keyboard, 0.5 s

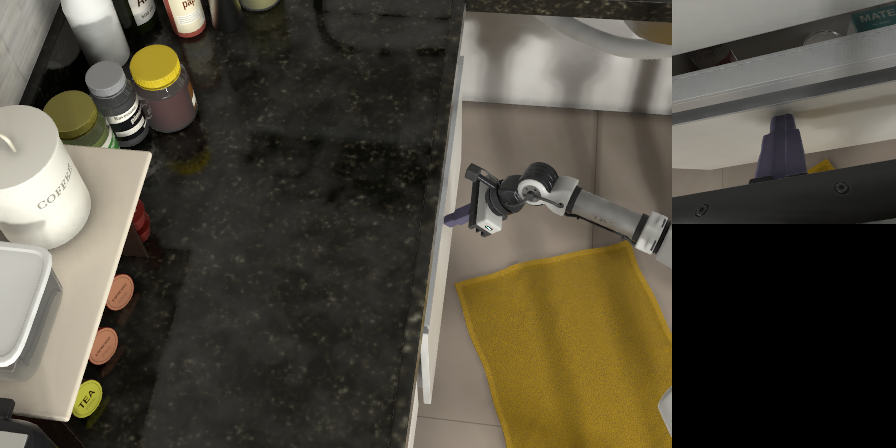R 66 1780 1108, -72 69 11, 15 0 99, 0. Camera 2078, -8 85 53, 100 9 0

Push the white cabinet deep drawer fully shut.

> a27 w5
